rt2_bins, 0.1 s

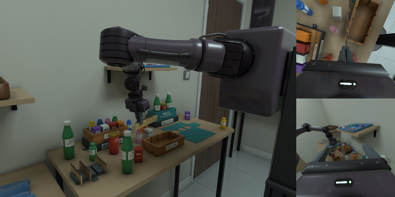R 416 -301 443, 48 87 -7, 87 -49 -9, 110. L 472 194 162, 6 -27 -96, -97 -23 0, 3. Base. Camera -181 748 458, 72 -66 -20, -67 -74 3

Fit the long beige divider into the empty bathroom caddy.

0 128 128 128 128 128 128 0 120 114 120 129 128 118 255 128 128 128
